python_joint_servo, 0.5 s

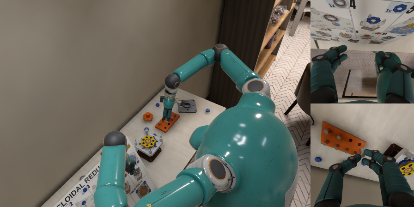R joints 87 62 -77 117 85 -74 -46, 421 -136 109, 7 11 -99, -50 86 6, 2, tips 0 -10 146, 12 12 147, -12 5 146. L joints 130 102 -115 134 -74 79 -40, 313 321 219, -1 0 -100, 0 -100 0, 73, tips 0 46 146, 12 -44 147, -12 -45 147. Torso joints 473. Base. Camera -83 642 1082, 43 -59 -69, -82 -58 -2
right.servo_j([1.518, 1.075, -1.348, 2.034, 1.492, -1.287, -0.800])
right.gripper.move(0.002)
right.move_thumb(0.000, -0.010, 0.146)
right.move_index(0.012, 0.012, 0.147)
right.move_middle(-0.012, 0.005, 0.146)
left.servo_j([2.273, 1.780, -2.012, 2.331, -1.285, 1.376, -0.696])
left.gripper.move(0.073)
left.move_thumb(0.000, 0.046, 0.146)
left.move_index(0.012, -0.044, 0.147)
left.move_middle(-0.012, -0.045, 0.147)
torso.move(0.473)
base.move(0.000, 0.000, 0.000)

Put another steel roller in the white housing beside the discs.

right.servo_j([1.682, 0.789, -1.326, 1.991, 1.542, -1.392, -0.533])
right.gripper.move(0.000)
right.move_thumb(0.000, -0.007, 0.144)
right.move_index(0.012, 0.006, 0.146)
right.move_middle(-0.012, 0.006, 0.146)
left.servo_j([2.274, 1.782, -2.011, 2.331, -1.285, 1.377, -0.697])
left.move_index(0.012, -0.045, 0.147)
left.move_middle(-0.012, -0.044, 0.147)
